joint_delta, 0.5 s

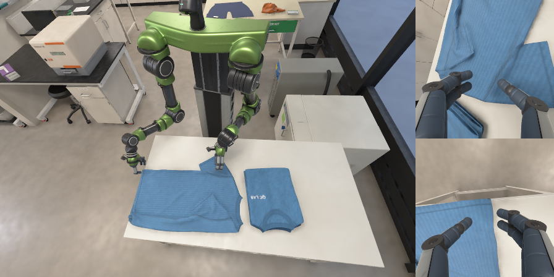R joints 21 -6 115 22 -76 146, 464 -324 883, 0 0 -100, -97 -24 0, 43, tips 0 -31 146, 12 29 147, -12 30 147. L joints -11 -34 141 19 -104 40, 315 153 923, 58 0 -82, -71 -49 -50, 44, tips 0 31 146, 12 -29 146, -12 -30 146. Torso joints 664. Base. Camera 775 346 1960, -50 -25 -83, -34 94 -8

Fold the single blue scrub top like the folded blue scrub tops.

Rt500500500i500500500m500500500 L499455500536563730500t500500500i500500500m500499500 B500500500
